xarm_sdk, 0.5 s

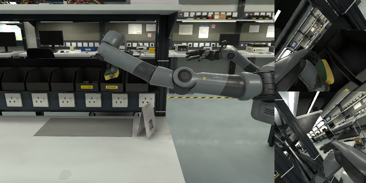R 559 -90 343, 36 89 -29, 93 -34 14, 96, tips 17 -13 122, 29 106 124, 6 107 125, -18 107 121. L 718 429 308, 31 -3 -95, -67 70 -24, 72, tips 16 -1 123, 27 -89 125, 6 -90 125, -16 -82 121. Camera -110 1066 526, 68 -67 -30, -70 -71 0
right.set_servo_cartesian([559.1, -90.2, 343.1, 154.1, -71.3, 94.8])
right.set_gripper_position(850)
right.move_thumb(16.8, -12.7, 121.9)
right.move_index(29.1, 105.9, 123.5)
right.move_middle(5.6, 107.0, 124.6)
right.move_ring(-18.0, 106.8, 121.1)
left.set_servo_cartesian([718.3, 429.4, 307.6, -165.8, 11.4, -133.4])
left.set_gripper_position(636)
left.move_thumb(16.1, -1.3, 123.0)
left.move_index(27.5, -89.5, 124.8)
left.move_middle(5.6, -89.9, 124.8)
left.move_ring(-15.7, -82.2, 121.0)

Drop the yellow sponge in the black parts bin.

right.set_servo_cartesian([558.9, -89.7, 343.3, 154.1, -71.3, 94.9])
left.set_servo_cartesian([738.9, 409.7, 260.5, -168.8, 12.5, -133.3])
left.set_gripper_position(506)
left.move_thumb(17.0, -7.0, 123.8)
left.move_index(27.3, -85.8, 125.1)
left.move_middle(5.6, -86.7, 124.4)
left.move_ring(-16.1, -82.0, 121.0)
